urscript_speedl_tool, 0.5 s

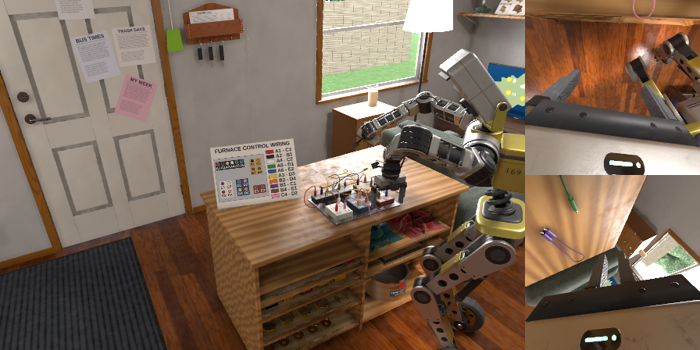R 524 811 1942, 17 63 76, -74 -43 52, 20. L 459 820 1328, 0 100 0, 97 0 26, 110. Base. Camera 990, -2 45 89, 100 5 0

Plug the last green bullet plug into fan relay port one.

speedl(in_tool([0.089, -0.057, 0.109, 0.17, -0.15, -0.68]), a=5) # right
rq_move(121) # right
speedl(in_tool([0.000, 0.000, 0.000, 0.00, 0.00, 0.00]), a=5) # left
rq_move(0) # left
set_base([0.000, 0.000, 0.000])
